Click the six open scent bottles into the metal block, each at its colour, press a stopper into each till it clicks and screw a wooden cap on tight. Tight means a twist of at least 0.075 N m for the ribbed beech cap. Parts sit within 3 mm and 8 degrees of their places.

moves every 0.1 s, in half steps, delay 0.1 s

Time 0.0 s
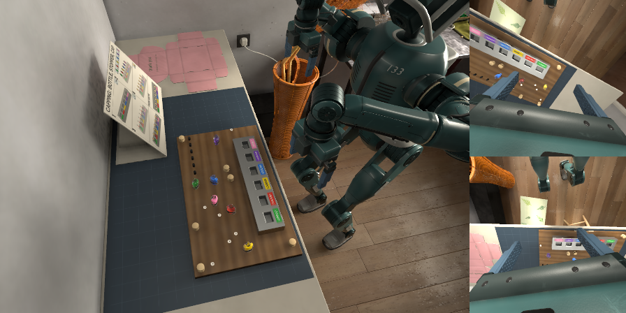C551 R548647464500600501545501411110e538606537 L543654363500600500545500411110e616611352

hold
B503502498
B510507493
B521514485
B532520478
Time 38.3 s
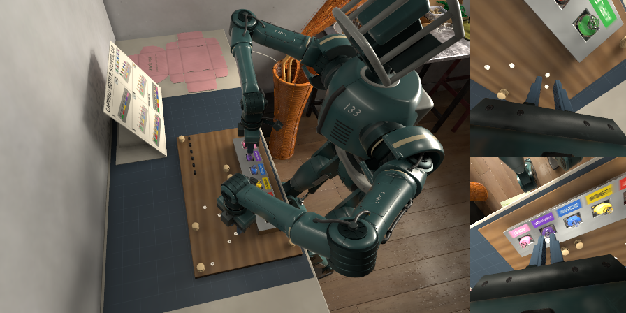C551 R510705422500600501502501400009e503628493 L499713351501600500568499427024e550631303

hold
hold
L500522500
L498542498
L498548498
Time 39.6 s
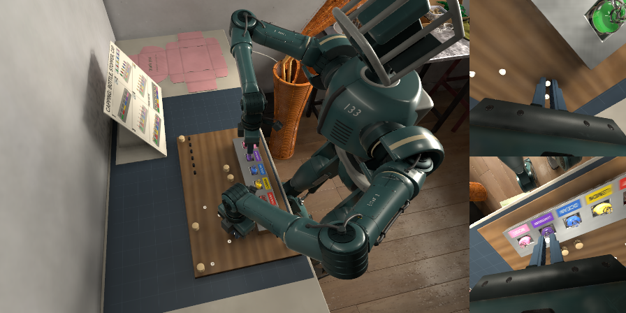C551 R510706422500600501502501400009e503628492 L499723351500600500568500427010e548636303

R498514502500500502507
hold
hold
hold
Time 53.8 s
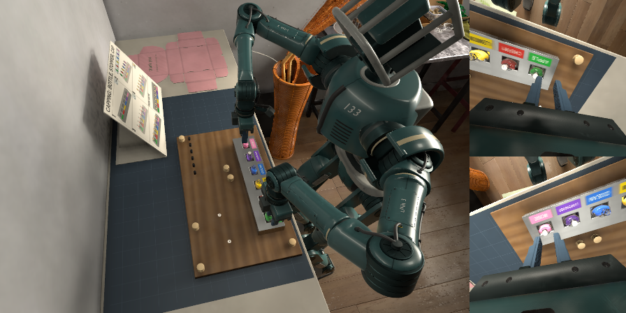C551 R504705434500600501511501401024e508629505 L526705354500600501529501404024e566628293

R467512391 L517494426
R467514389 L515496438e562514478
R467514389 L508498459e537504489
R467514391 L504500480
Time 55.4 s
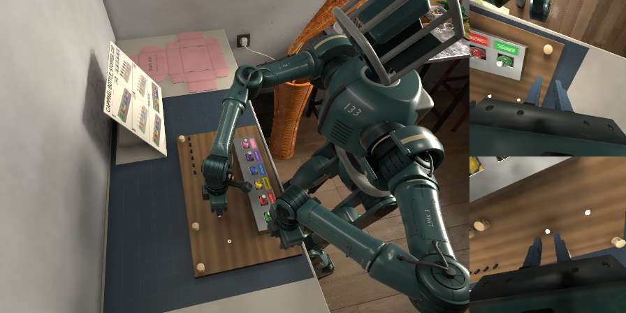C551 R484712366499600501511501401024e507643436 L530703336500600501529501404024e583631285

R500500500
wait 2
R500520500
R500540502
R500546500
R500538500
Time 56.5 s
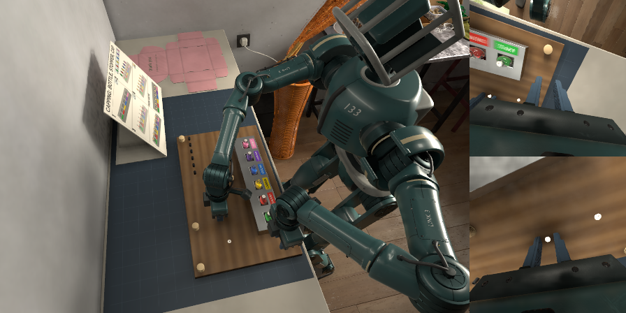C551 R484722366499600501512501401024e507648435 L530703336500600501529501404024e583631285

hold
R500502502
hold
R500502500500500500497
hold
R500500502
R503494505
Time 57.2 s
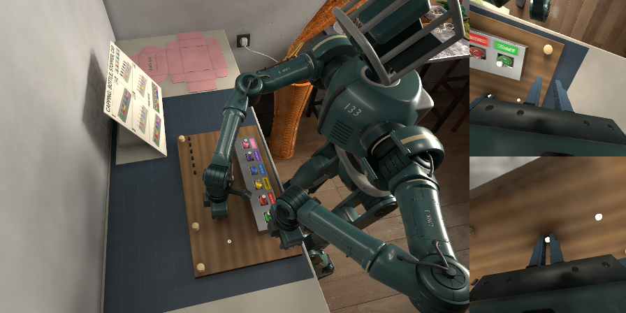C551 R484723366499600501512501401009e507649435 L530703336500600501529501404024e583631285

R508484512
R522472531 L500500500
R537466550e475450562 L498500502
R550464567e474446576 L483504505
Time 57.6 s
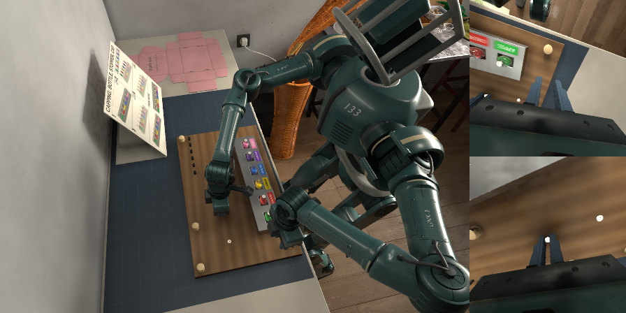C551 R486720369499600501512501401009e505646440 L530704336500600501529501404024e583631285

R556466579 L464508507
R559468583 L436516514
R561470584 L410522521
R561470582 L391526523
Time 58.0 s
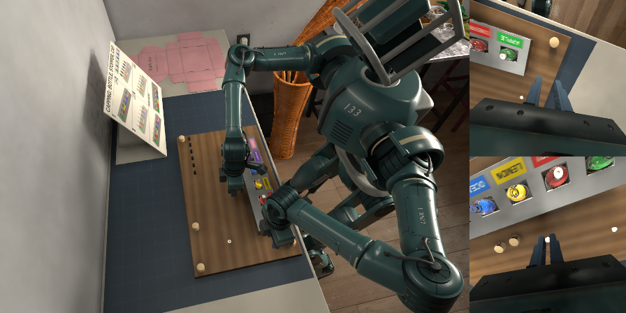C551 R497713385498600500512500401009e500635456 L523705338500600501529501404024e576630288

R561470582 L387528524e401500554
R554476574 L400524523
R545482562 L417520518
R529490538 L447512510
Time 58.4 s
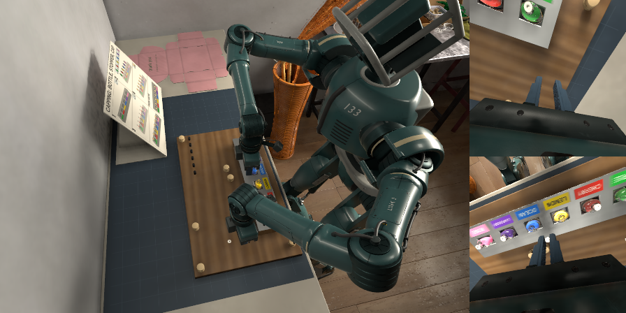C551 R509707401499600500511500401009e500629472 L501711343501600501529500404024e556631298

R514496519 L473506505
R505500507
hold
L500500500
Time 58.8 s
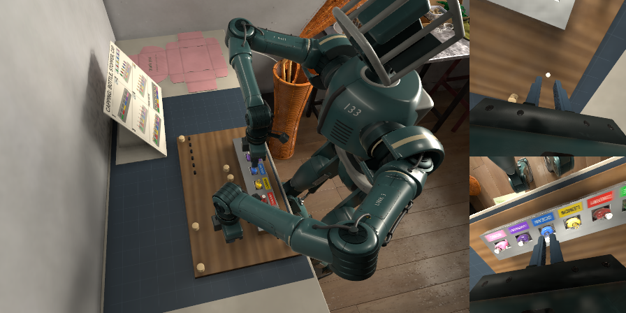C551 R513706406499600500511500401009e501627477 L494713344500600501529501404024e551632302

hold
hold
R500508500
R502518500
R502520500
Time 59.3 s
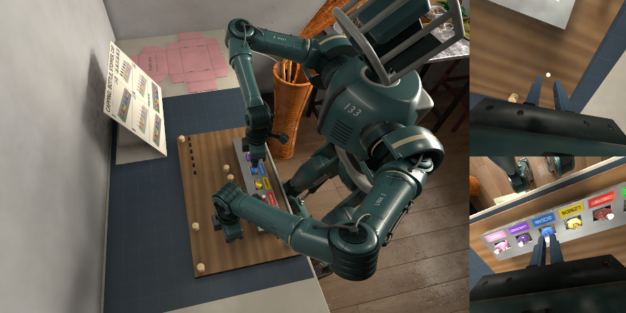C551 R513707407499600501511501401009e500628477 L494713344500600501529501404024e551632302

R500514500500500500507
hold
R500502500
hold
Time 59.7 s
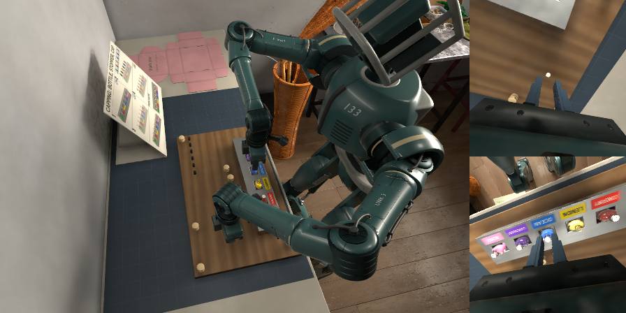C551 R513709407499600501511501401016e500629476 L494713344500600501529501404024e551632302

hold
R500492500
R500484502
R498488512
R498498522
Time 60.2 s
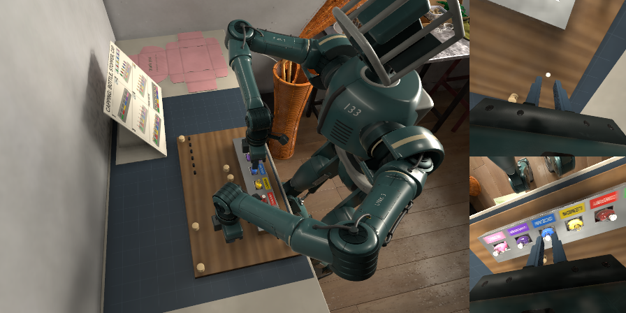C551 R513707407499600501511501401016e500628476 L494713344500600501529501404024e551632302

R498512520e503496515
R498520508e500502502
R500522500
R500524500
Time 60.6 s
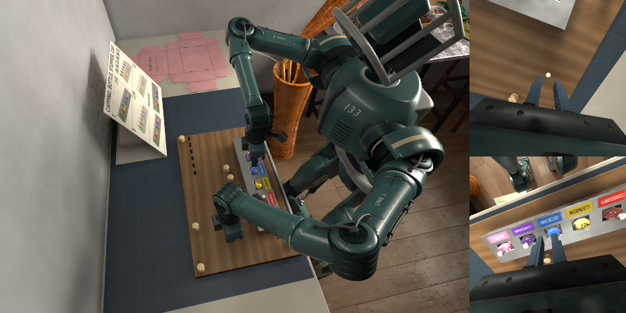C551 R513709410499600500512500401016e501628479 L494712344500600501529501404024e551632302

hold
hold
R500512500
R500504500
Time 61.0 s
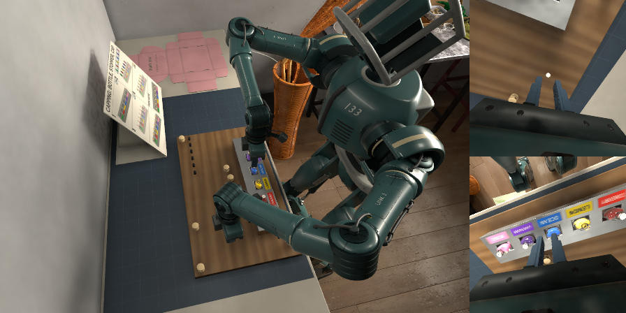C551 R513709410499600500512500401016e501628479 L494713344500600501529501404024e551632302

hold
R500504500
hold
hold
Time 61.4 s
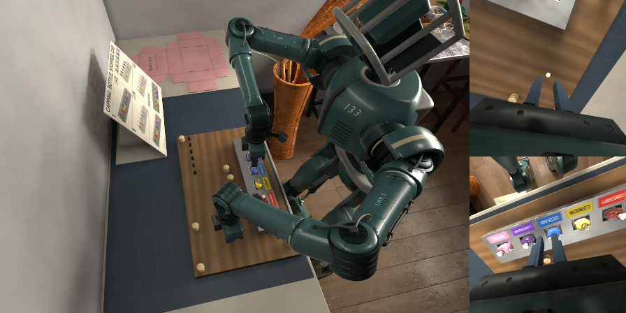C551 R513709410499600500512500401016e501628479 L494713344500600501529501404024e551632302

hold
hold
hold
hold
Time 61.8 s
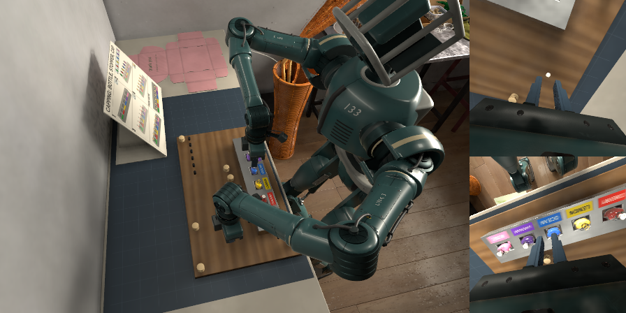C551 R513709410499600500512500401016e501628479 L494713344500600501529501404024e551632302

R498494502502502500519 L498522498
R491484506 L498542498
R467474520500500500500 L500546498
R444474536 L500538500
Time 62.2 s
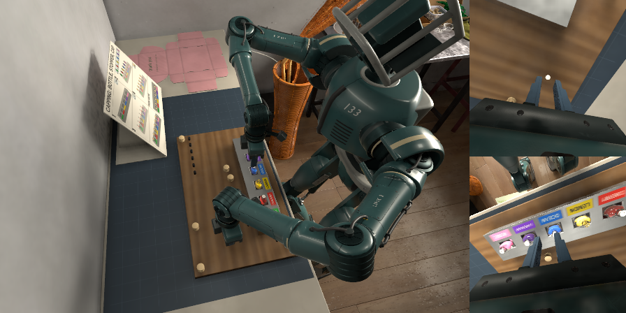C551 R512707411499600501511501401030e501627480 L494718344500600501529501404024e550634302

R420482553 L500526500
R404492562 L500518500498500500483
R408498559 L500508500
R425498550 L500504502500500500500
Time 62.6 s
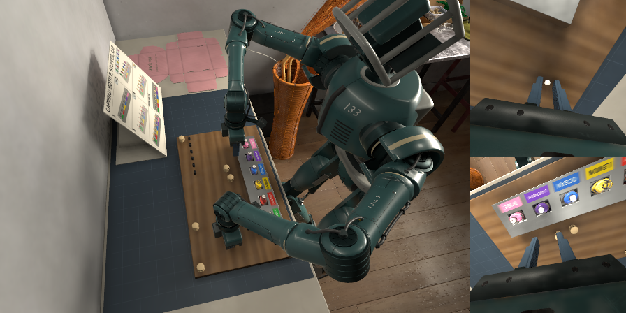C551 R494703422500600501511501401035e503628492 L494723344500600500529500404016e549637302

R453498531 L500502500
R476500516
Re502494500
R498500502
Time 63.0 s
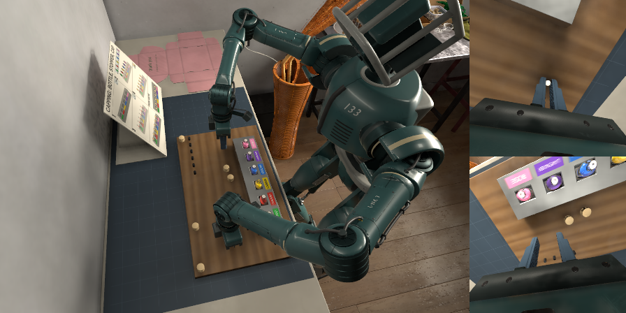C551 R486703428500600501511501401035e505629498 L494723344500600500529500404009e549637303

hold
L500500500
L503492505
L507482516
L519472538e496476507
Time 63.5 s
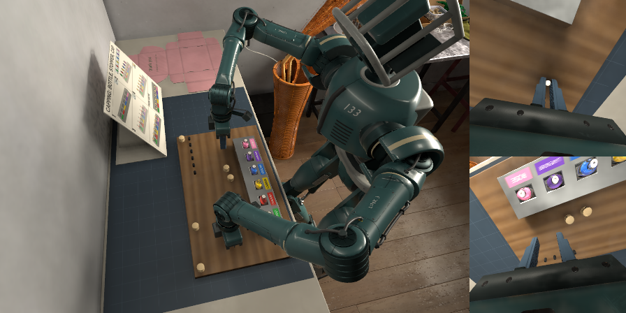C551 R486703428499600501511501401035e505629498 L494723344500600500529500404009e549637303

L530466561
L541466582
L546468593
L548470597
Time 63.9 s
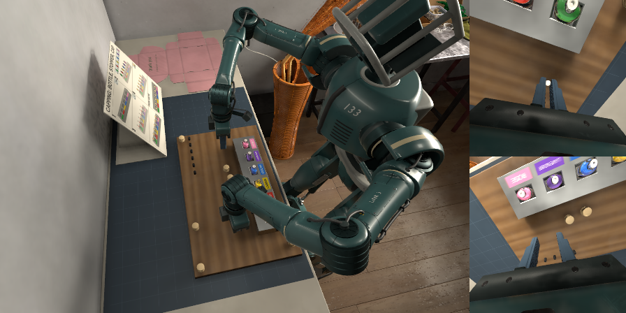C551 R486703428499600501511501401035e505628498 L500716356500600500529500404009e547632305

L550468598
L550470598e468472549
L548472595e467472554
L544478584e471478551
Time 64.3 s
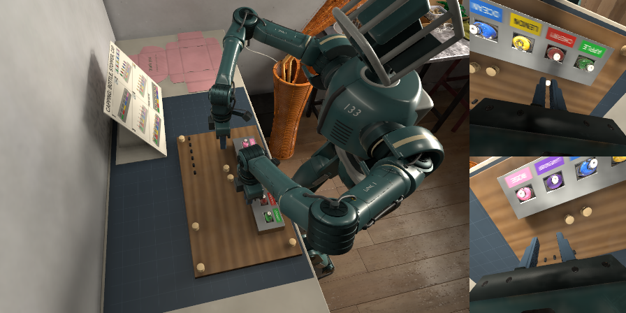C551 R486703428499600501511501401035e505628498 L510710376500600500529500404009e541627313

L537482571
L523490546
L512496523
hold
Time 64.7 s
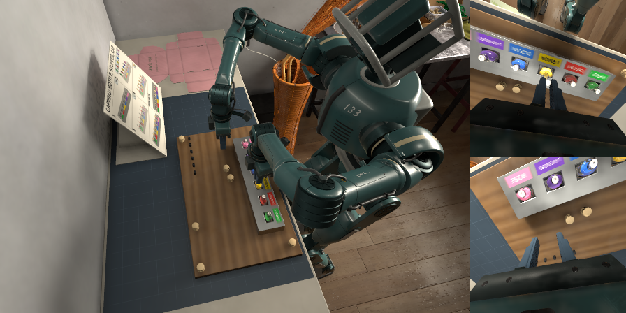C551 R486703428499600501511501401035e505629498 L518706391500600500529500404009e536624323

L502500502
hold
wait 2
L498510500
L498520500
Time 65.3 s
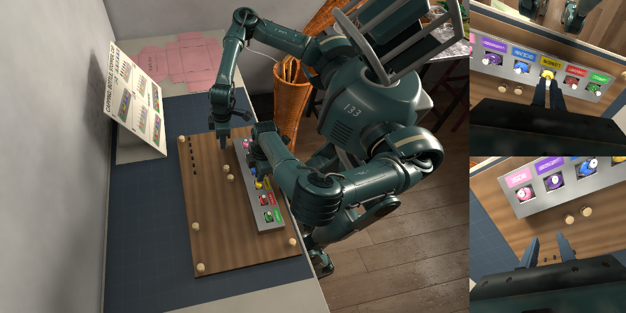C551 R486703428499600501511501401035e505629498 L518706392501600500529500404009e536624323

L500520500
L500514500500500500507
hold
hold
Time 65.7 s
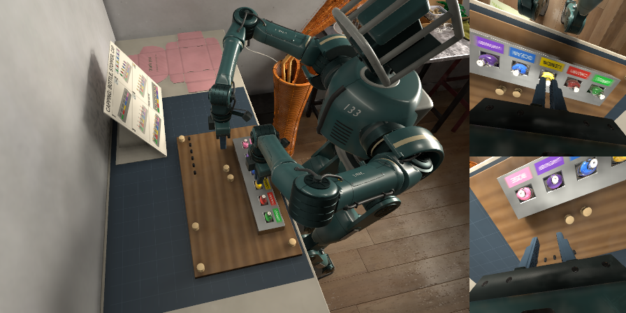C551 R486703428499600501511501401035e505629498 L518709392501600500529500404014e535626324

hold
L500498500
L500492500
L500486498
L505488487
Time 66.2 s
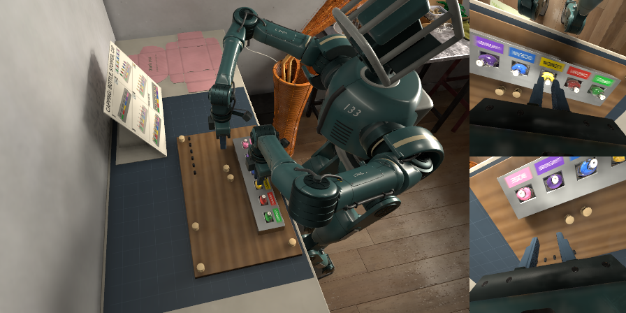C551 R486703428499600501511501401035e505629498 L518709392501600500529500404016e535625324

L507498477
L506512483
L501520494
L500522500
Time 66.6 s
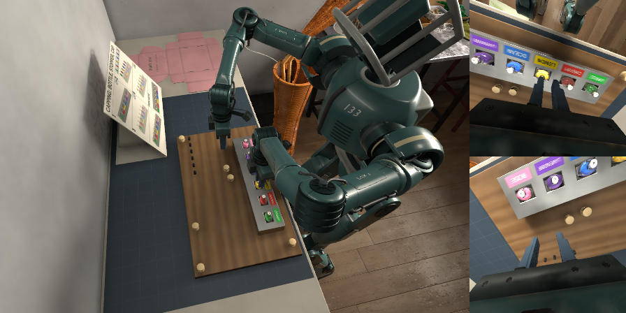C551 R486703428499600501511501401035e505629498 L519708389501600501529500404016e537625321

L500524500
L500526498
L500522498
L500514498
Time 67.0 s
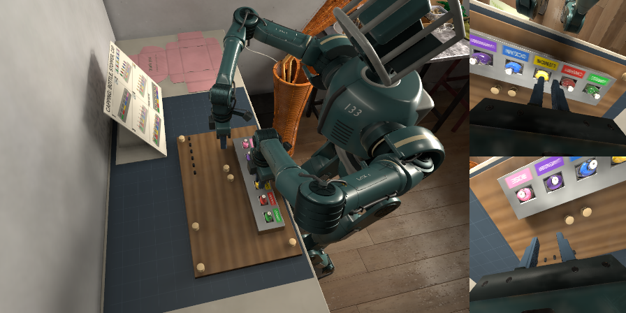C551 R486703428499600501511501401035e505629498 L519709389500600501529501404016e537626320

L500506500
L500504500
hold
hold
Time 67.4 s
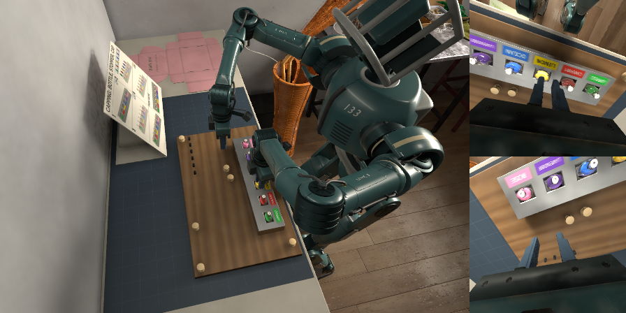C551 R486703428499600501511501401035e505629498 L519709389501600501529501404016e537626320

hold
hold
hold
R502506490500496500500 L503494496500496500519
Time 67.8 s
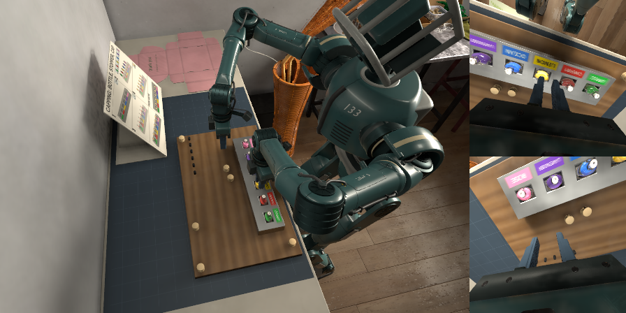C551 R486703428499600501511501401035e505629498 L519709389501600501529500404016e537626320

R504512478500492500500 L506484491500490500500
R508520459500488500500 L514476472500468500500e523476476
R511524447500484500500 L524476450500444500500e539472457
R513526446500482500500 L537488426500418500500e558480436
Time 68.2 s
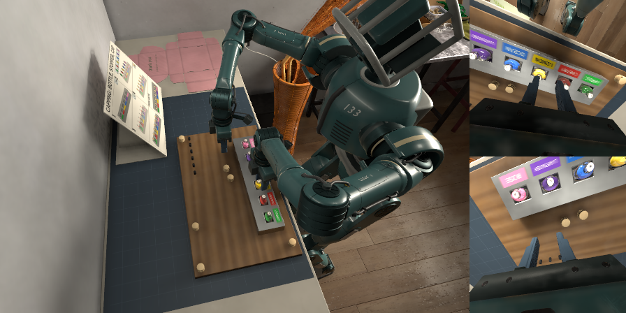C551 R487705424499600501516501401035e503630494 L520706386501600501539500408035e539624318

R512524451500482500500 L544500411500400498500e570494426
R509516467500488500500 L550508404500392498500e584502419
R503508484 L550512402500390500500e591510424
R501502496 L550516402498390500500e599524426
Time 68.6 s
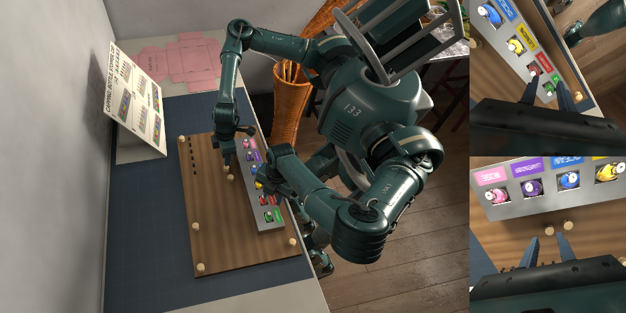C551 R489710414500600501527501404035e500632484 L529705369501600501587500452035e554621303

L550518406498392500500e609548424
L543520417500404500500e606564438
L537518430500420500500e597560454
L524512454498448498500e562538476
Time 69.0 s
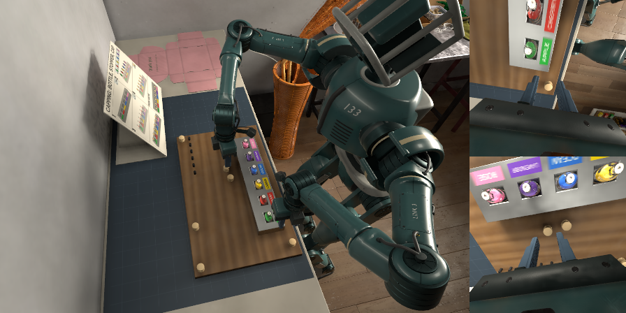C551 R489710413499600501527501404035e500632484 L539709350500600501597500525035e576630288

L511506476498474498500
L502502492498492500500
R500500500
hold
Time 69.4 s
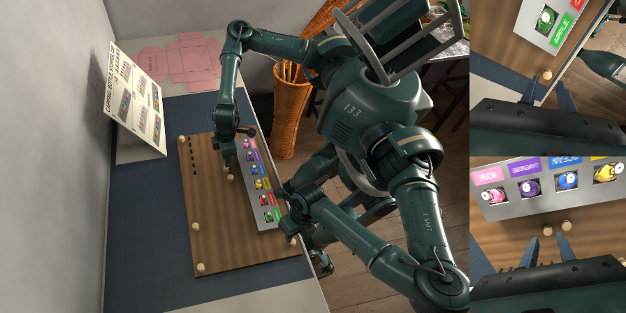C551 R489710413499600501527501404035e500632484 L542710343501600501588499548035e585635284

L500500500500500500500
hold
hold
R500524500 L500524498500496500500
R498546500500498500500 L500546498500492500500
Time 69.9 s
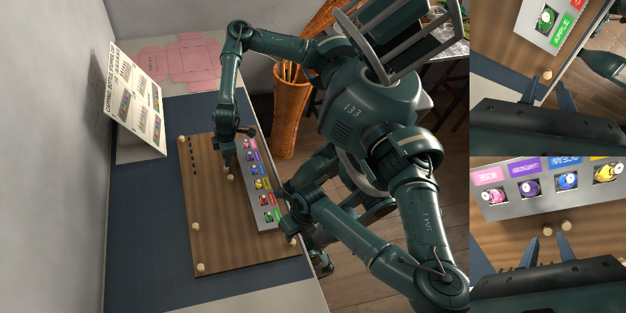C551 R489710413499600501527501404035e500632484 L542710343500600501587499549035e585635284

R498554500 L500554498e490528498
R498544500 L500544500e492528498
R502530500 L500530500500498500500e494518499
R500518500500500500465 L500518500500498500465e496506499
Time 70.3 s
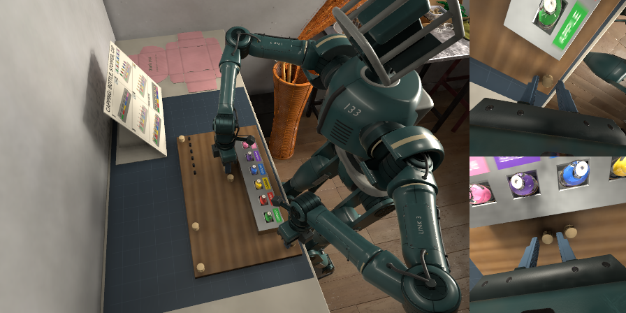C551 R489720413500600501528501404035e499637482 L542720343501600501586499552035e583640284

R500510500 L500508500
L500504500
L500502500
hold
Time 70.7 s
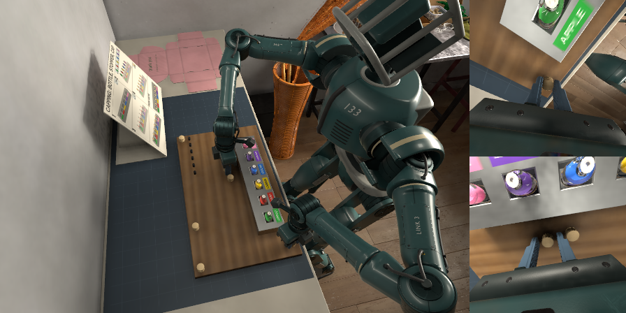C551 R489722413500600501528501404035e499639482 L542722343501600501585499552021e582641284

hold
hold
hold
R500498500 L500500500
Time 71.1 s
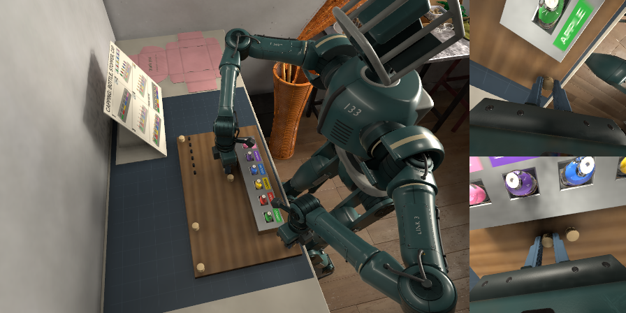C551 R489722413500600501528501404021e499639482 L542722343501600501585499552021e582641284

R502490500 L497492504500492500500
R506476501500498500500 L493480507500478500500
R519460508500488500500 L484464517500450500500
R538448516500478500500 L476454526500422500500
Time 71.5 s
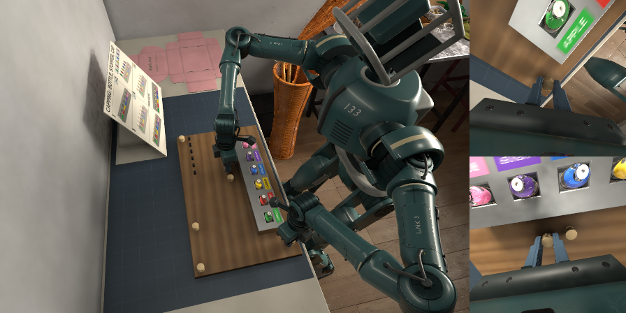C551 R490719414499600501530501405021e499637482 L541720344501600501579499561021e582640285

R558442524500464500500 L469452532500402500500e458474516
R571446531500456500500 L466458536500390500500e451472521
R573458531500456500500 L464464538500386500500e446476526
R564472525500462498500 L464470538500384500500e448482526
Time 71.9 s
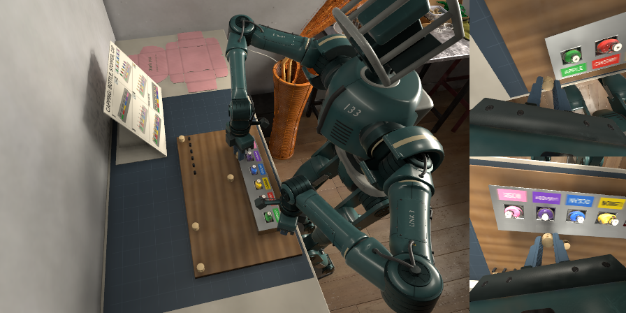C551 R500709418499600501550501413021e502631489 L536711350501600501529499596021e574636288

R544486517500474498500 L464476538500384500500e450484527
R523496509500486498500 L466482536500386500500e454486527
L469488532500398500500e458488526
R502500500 L474494527500416500500e467490520
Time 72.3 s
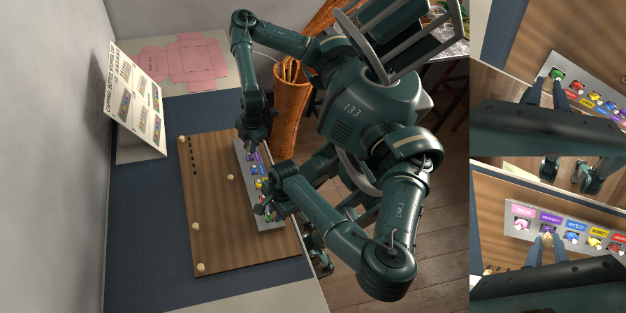C551 R510705422499600500567501425021e503628493 L528706358501600500442500581021e563632293

L484498517500446500500
L492500509500472500500
hold
L500500500
